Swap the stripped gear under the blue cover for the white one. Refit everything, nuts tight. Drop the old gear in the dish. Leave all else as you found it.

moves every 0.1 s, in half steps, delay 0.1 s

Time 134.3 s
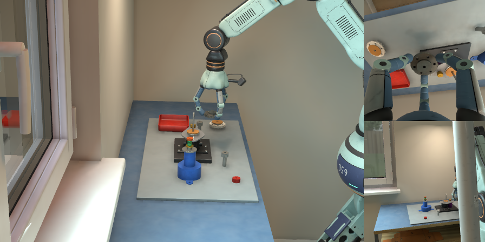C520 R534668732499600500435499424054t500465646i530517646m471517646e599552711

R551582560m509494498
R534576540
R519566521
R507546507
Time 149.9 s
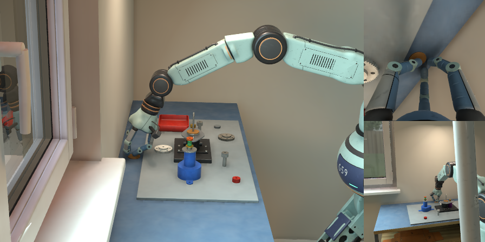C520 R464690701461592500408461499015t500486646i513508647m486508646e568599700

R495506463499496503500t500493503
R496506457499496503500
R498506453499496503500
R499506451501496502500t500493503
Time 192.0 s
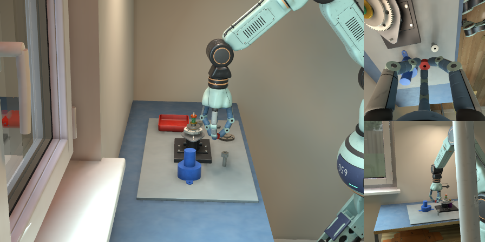C520 R528662686500600499579500439018t500483646i515509646m485508646e600552692

R446448586502466499500
R449452582503468501500
R455462573501470502500
R465480556500476500500
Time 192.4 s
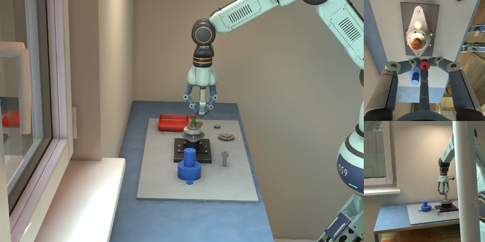C520 R517652703500600500592500460018t500483646i515509646m485508646e596554699

R478496536500484500500
R491502515
R498500504501498502500
hold
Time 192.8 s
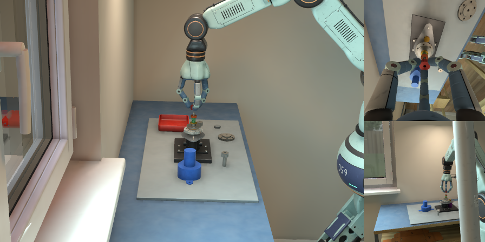C520 R514651708500600499594500467018t500483646i515509646m485508646e594556701

hold
R500508500
R500516500
R500520500
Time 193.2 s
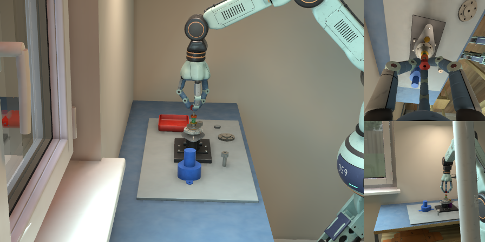C520 R514652708500600500594500467018t500483646i515509646m485508646e594556701

R500516500
R500510500
hold
Ri491495496m510494495
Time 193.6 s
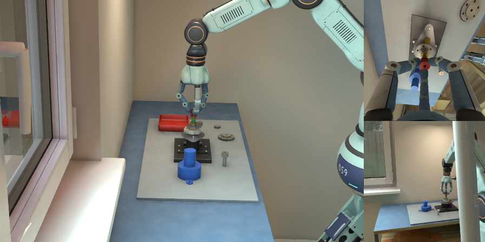C520 R514655708500600500594500467018t500483646i515509646m485508646e593557701

hold
hold
R500502500
R500506500500508500500
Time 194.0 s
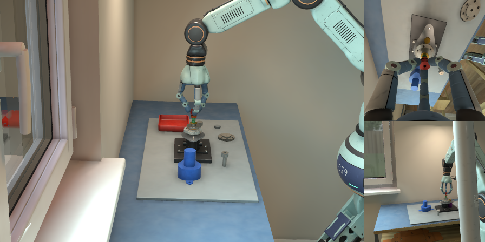C520 R514655708500600500594500467018t500483646i515509646m485508646e593557701

R500504500500546500500
R502500499500588500500
R502500499500608500500
R502502499500610500500
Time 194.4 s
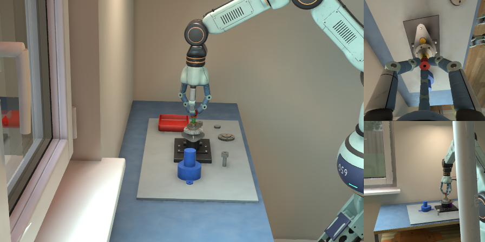C520 R514656708500600500564500423018t500483646i516508646m486508646e593557701

R502502499500610500500
R502500499500614500500
R500500500500612500500
R499500498500612500500
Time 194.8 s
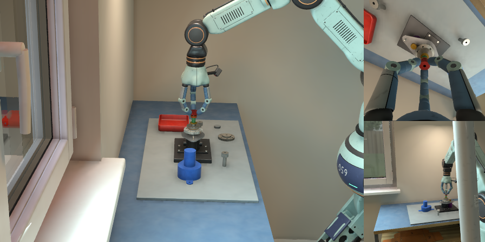C520 R514656708500600500487500401018t500483646i515508646m485508646e593557701

R501500497500612500500
R501500497498614501500i490497496m508494496
R499500498498612501500
R499500498500612500500
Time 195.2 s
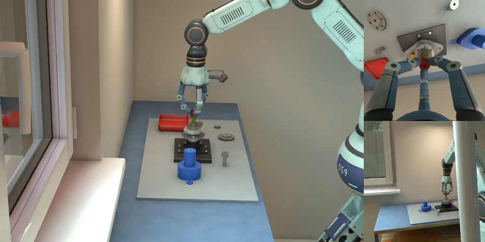C520 R514656708500600500417500444018t500483646i515508646m485508646e593557701

R499500498500610500500
R499500498500612500500
R500500500500612500500
R499500498501614502500m510494495
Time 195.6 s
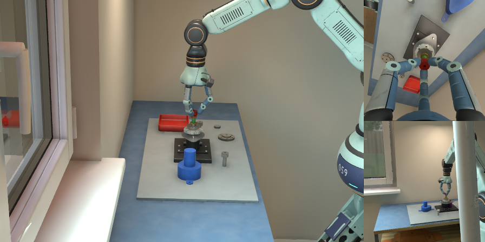C520 R514656708501600500403501523018t500483646i515509646m485508646e593558701

R497500499501612502500
R498500501498610501500
R500500500498612501500
R500500500501612502500
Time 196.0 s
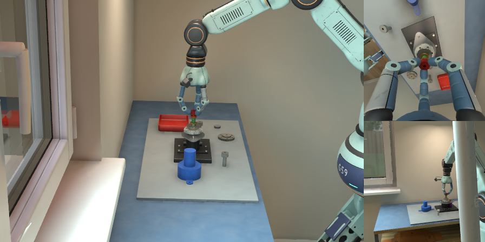C520 R514656708500600500451500587018t500483646i515509646m485508646e593557701

R500500500501612502500
R500500500500612500500
R498500501500612500500
R500500500500612500500
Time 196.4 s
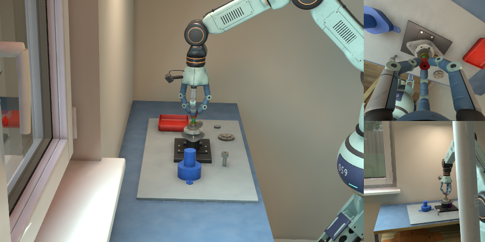C520 R514656708500600500532500595018t500483646i515509646m485508646e593558701

R500500500500610500500
R500500500500612500500
R500500500501612502500
R500500500501604502500
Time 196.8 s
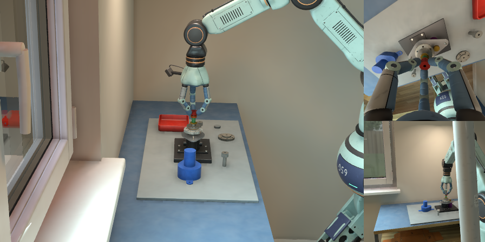C520 R514656708500600500587500549018t500483646i515509646m485508646e592558701

R500500500500564500500
R500500500500524500500
hold
R502500499500500500500
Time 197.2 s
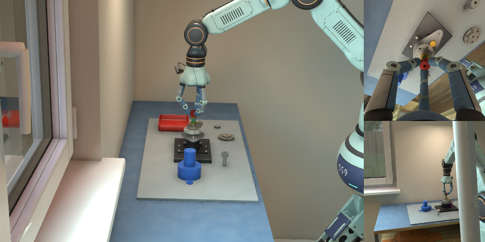C520 R514656708500600500599500512018t500483646i515509646m485508646e593557701

Rt500506497i493496497m507495496
Rt500502499i498499499m502498499
R500500500500492500500t500499500i501501500m499501500
R500502500500454500500t500497500i502502500m497502500
R500504500500412500500t500496500i503502500m497502500
R500504500500392500500t500497500
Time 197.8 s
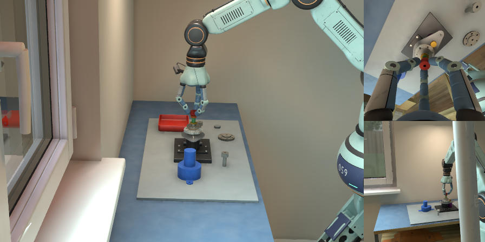C520 R514656708500600500594500535023t500481646i517510647m483509646e593557701

R500500500500388500500t500499500
R500500500500388500500t500499500m499501500
R500500500502388499500i501501500m499501500
R500500500502390499500
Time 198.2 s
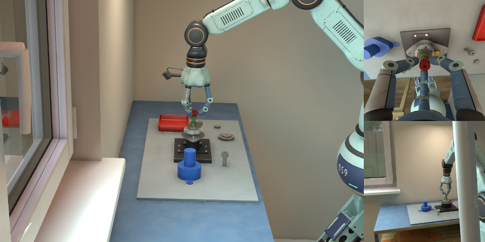C520 R514656708500600500547500588027t500479646i519511647m481510646e593557701

R500500500499390498500
R500500500499388498500t500499501
R500500500500388500500
R500500500500388500500
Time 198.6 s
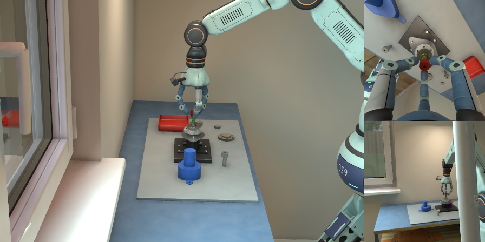C520 R514657708500600500457500590029t500477647i520512647m481511646e593558701

R500500500500388500500
R500500500499388498500
R500500500499388498500
R500500500500388500500
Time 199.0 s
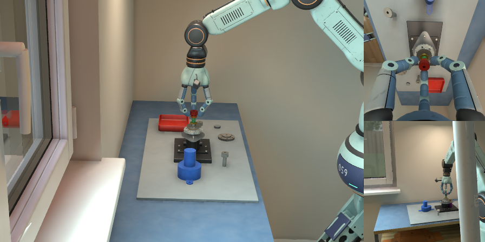C520 R514656708500600500408500539030t500477647i520512647m481511646e593558701

R500500500500388500500
R500500500500390500500
R500500500500390500500
R500500500500388500500
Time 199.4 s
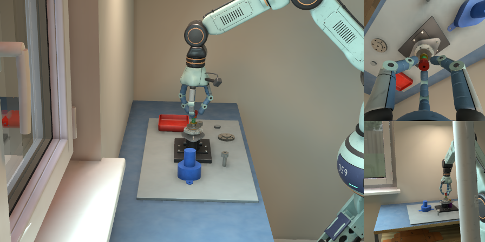C520 R514657708500600500414500449030t500477647i520512647m481511646e593558701

R500500500502388499500
R500500500502388499500
R500500500500388500500
R500500500500388500500
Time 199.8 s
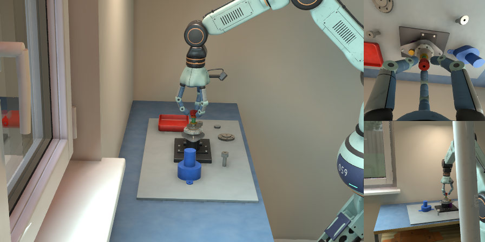C520 R514656708500600500480500402030t500477647i520512647m481511646e592558701

R500500500500388500500
R500500500500390500500
R500500500500388500500t500506500i495497500m504498501
R500500500500388500500
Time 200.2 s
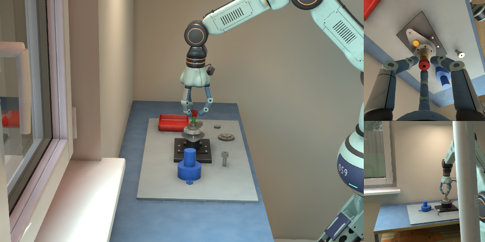C520 R514657708500600500559500419029t500477647i520512647m481511646e593558701

R500500500500396500500t500506500i495497500m504498500
R500500500500436500500t500502499m503498499
R500500500500484500500t500504497i495497497m505497497
R500500500500542500500t500507496i492493495m509495495
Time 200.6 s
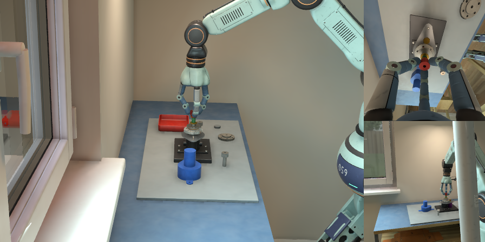C520 R514656708500600500594500466021t500482647i515510647m484509647e593558701

R500500500500588500500t500509496i489492493m511494494
R500498500500608500500
R501498502500612500500i489494494
R501498502500610500500
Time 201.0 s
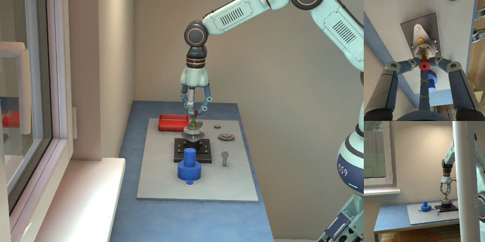C520 R514657708500600500564500423018t500483646i515508646m486508646e592558701

R500498500500612500500i490494495
R500498500500614500500
R500498500500612500500
R502498499500612500500
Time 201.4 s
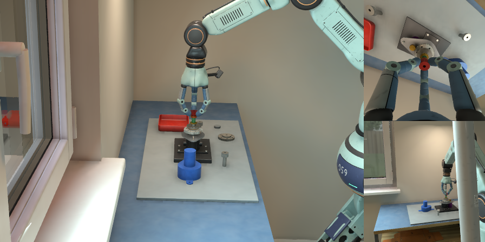C520 R514657708500600500486500401018t500483646i515509646m485508646e592558701

R502498499500610500500
R502498499500612500500
R502498499500612500500
R502498499500612500500
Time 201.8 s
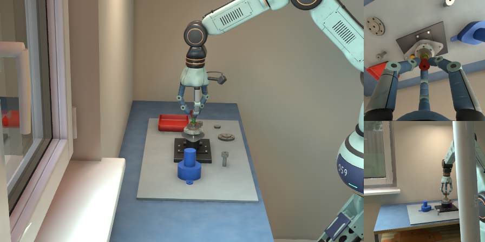C520 R514657708500600500418500443018t500483646i515509646m485508646e592558701

R502498499500612500500
R501498497501612502500
R501498497501612502500
R501498497498610501500
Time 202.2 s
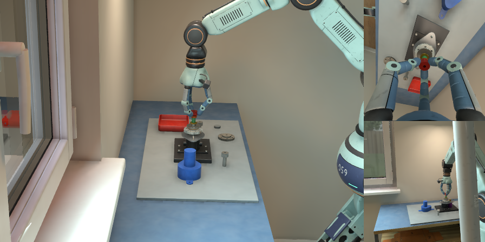C520 R514657708500600500403500523018t500483646i515509646m485508646e592558701

R499498498498612501500
R499498498500614500500
R499498498501612502500
R499498498501612502500
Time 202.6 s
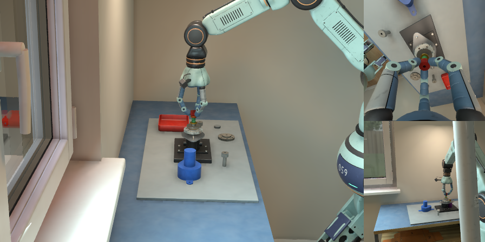C520 R514657708501600500451500587018t500483646i515509646m485508646e592558701

R499498498500612500500
R499498498500612500500
R497498499501610502500i490493494m509495496
R497498499501612502500
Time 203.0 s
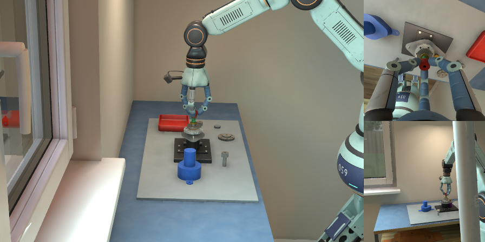C520 R514657708501600500542500591018t500483646i515509646m485509646e592558701

R500498500501612502500
R498498501500612500500
R498498501500604500500
R500498500500566500500
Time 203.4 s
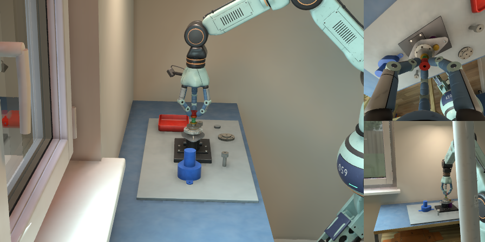C520 R514657708501600500595500531018t500483646i515509646m485509646e592558701

R500498500501524502500
Rt500506497i491494495m507495496
R500498500500500500500t500505498i492495496m505496497
Rt500504499i494496497m505496498
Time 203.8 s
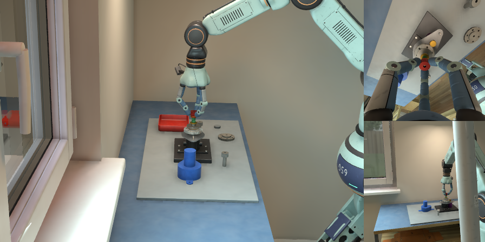C520 R514657708500600500599500512019t500483646i515509646m485509646e592558701

Rt500502499i498498499m502499499
R500498500500490500500t500499500i501500500m499501500
R498498501500452500500t500497500i503501500m497502500
R499500503500412500500t500496500i503502500m497502500
R501500502500392500500
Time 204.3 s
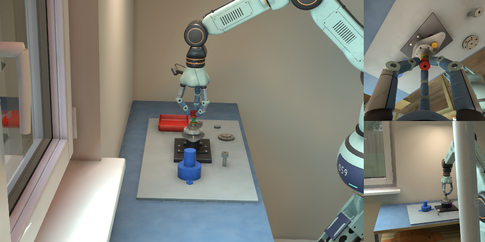C520 R514657708500600500589500545025t500480647i518510647m483511646e592558701

R502500499500390500500m498501500
R500500500500388500500t500499500
R500502500500388500500t500499500i501500500
R500500500500390500500t500499500m499500500
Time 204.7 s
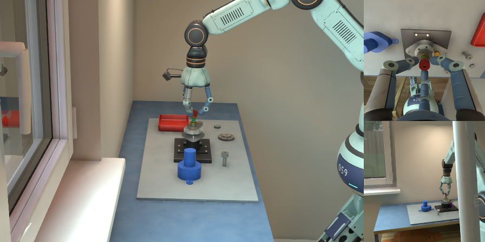C520 R514657708500600500538500593028t500478647i519511647m481511647e593558701

R500500500500388500500
R500500500501388497500
R500500500501388497500
R500500500500388500500
